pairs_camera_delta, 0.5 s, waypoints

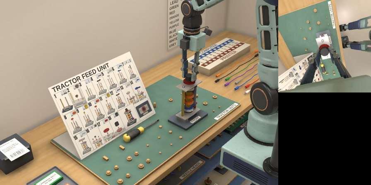R 205 -75 1493, 3 85 52, 71 35 -61, 33. Base. Camera 1748, -4 -86 -52

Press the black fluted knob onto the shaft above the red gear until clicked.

position x=+0 y=-5 z=-4 rotation rx=-0.3 ry=+0.1 rz=-0.2 grip=-33
